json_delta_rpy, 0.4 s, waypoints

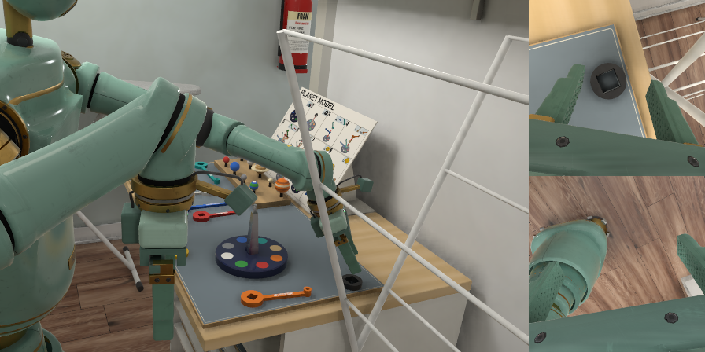R 338 -367 244, 0 0 -100, 0 -100 0, 110. L 703 -4 74, 48 -11 -87, -22 -98 1, 61. Base. Camera 353 -890 601, 16 92 -36, 99 -15 7

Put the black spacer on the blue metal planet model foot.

{"right": {"position": {"x": 0.2, "y": -0.5, "z": 0.9}}, "left": {"position": {"x": 2.1, "y": 1.6, "z": -6.1}, "rotation": {"roll": -0.2, "pitch": -0.2, "yaw": 0.0}}, "base": {"forward": 0.1, "left": -0.1, "turn_left": 0.0}}
